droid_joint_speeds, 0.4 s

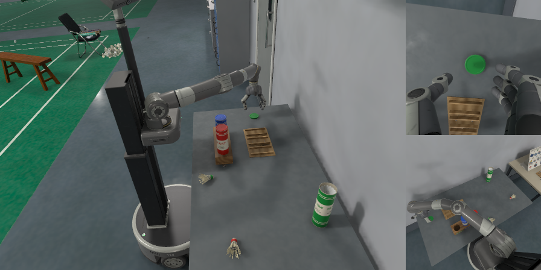R joints -14 83 65 49 138 -91 -96, 659 441 99, 1 -1 -100, 100 4 1, 92, tips 0 -59 176, 30 56 178, 0 56 178, -30 56 178. Torso joints 776. Base. Camera 351 -1265 1133, -4 81 -59, 100 -2 -9

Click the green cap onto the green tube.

[-0.12, 0.14, -0.04, -0.23, -0.03, 0.05, 0.05, 0.40, 0.000, 0.000, 0.000, 0.000, 0.000, 0.000, 0.000, 0.000, 0.000, 0.000, 0.000, 0.000, 0.000, 0.000, 0.000, 0.000]
